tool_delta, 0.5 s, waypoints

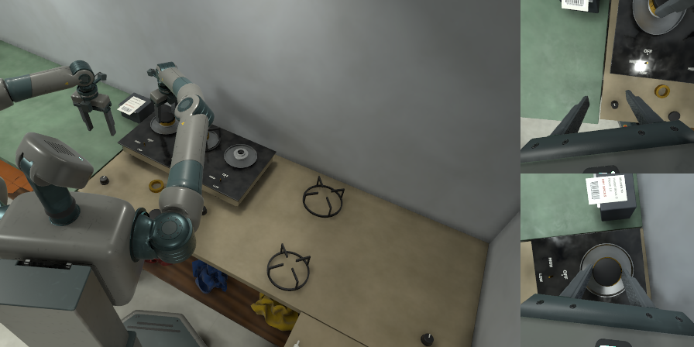R -361 1117 1314, -17 97 17, 70 0 72, 69. L -582 1063 1154, 0 100 0, 97 0 -25, 87. Base. Camera 2116, 3 75 66, 100 -4 0

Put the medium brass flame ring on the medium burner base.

R498494487501499497512 L500500500500500500500 B500501500
